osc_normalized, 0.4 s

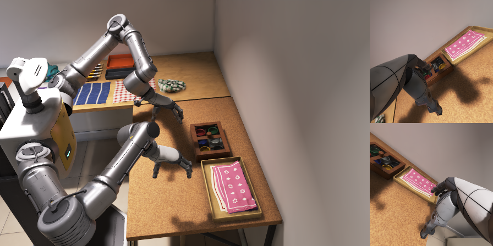R 546 -237 978, 2 0 -100, 100 -2 2, 104, tips 9 -10 133, 25 112 135, 7 112 136, -12 113 132. L 548 62 978, 2 0 -100, -100 2 -2, 104, tips 9 10 133, 25 -112 135, 7 -112 135, -12 -113 132. Base. Camera 543 -986 1805, 6 78 -63, 99 -11 -4

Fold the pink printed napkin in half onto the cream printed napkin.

done
